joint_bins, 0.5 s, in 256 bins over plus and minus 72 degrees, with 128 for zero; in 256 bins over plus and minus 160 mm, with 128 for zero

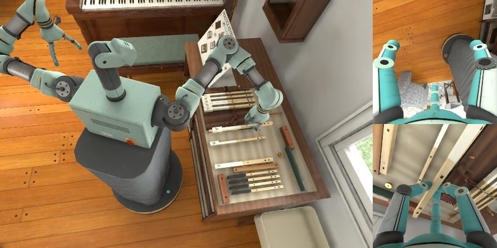R joints 101 13 101 114 59 86 6, 254 -564 143, -1 0 -100, 92 40 -1, 6, tips 0 -15 146, 5 7 144, -5 7 143. L joints 130 89 -100 122 -136 152 -76, 290 454 299, 0 0 -100, 64 -76 0, 142, tips 0 82 147, 71 -41 147, -71 -41 147. Torso joints 331. Base. Camera -339 -325 1082, 47 8 -88, 27 -96 5

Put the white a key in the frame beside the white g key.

121 109 129 112 125 136 160 37 128 128 128 128 128 128 128 128 128 128 128 128 128 128 128 128 255 128 128 128 128 128 128 128 128 128 128 128 128 128
